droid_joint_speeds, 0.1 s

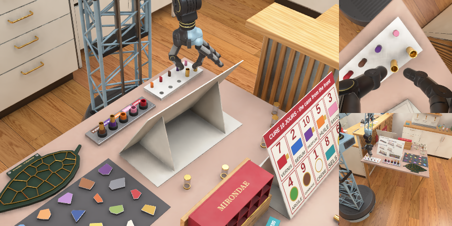R joints 18 58 4 135 1 -14 -67, 449 -81 919, 4 5 -100, 64 76 6, 30, tips 0 -28 176, 30 122 159, 0 25 178, -30 124 157. Torso joints 787. Base. Camera 1418 -1150 1982, -52 52 -68, 69 72 2

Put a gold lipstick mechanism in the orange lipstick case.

[0.00, 0.12, -0.01, -0.05, -0.02, -0.07, 0.01, 0.84, 0.000, 0.044, -0.001, 0.000, 0.000, 0.000, 0.000, -0.035, -0.002, 0.000, 0.000, 0.000, 0.001, 0.000, 0.000, 0.00]
